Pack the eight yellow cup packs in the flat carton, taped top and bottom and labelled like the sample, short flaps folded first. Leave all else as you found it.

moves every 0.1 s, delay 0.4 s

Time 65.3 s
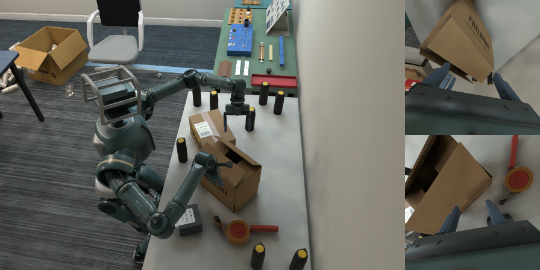C548 R512811464530592524516520403060e452783395 L529792517498585448600498492100e478767594

R549520463494506502500 L500500499500500500500
R541537468493506502500
R526553478493506502500
R513563488494506501500
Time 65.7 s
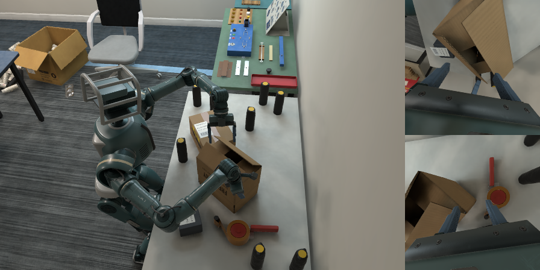C548 R535811447527595515508513401060e458780401 L512793503502587451600498501100e477764594

R504568495495505501500
R501564498496504501500
R500541500
R500516500
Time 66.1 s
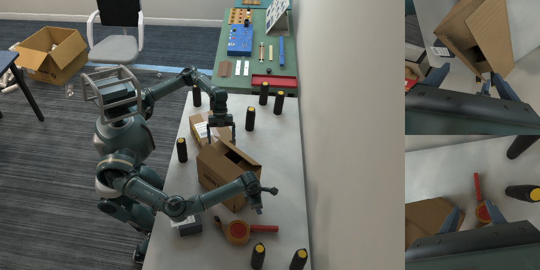C548 R551824434524597505500506400060e466782411 L512793503502587451600498501100e477764594

hold
hold
R500522500 L500515499
R499544500 L500530499
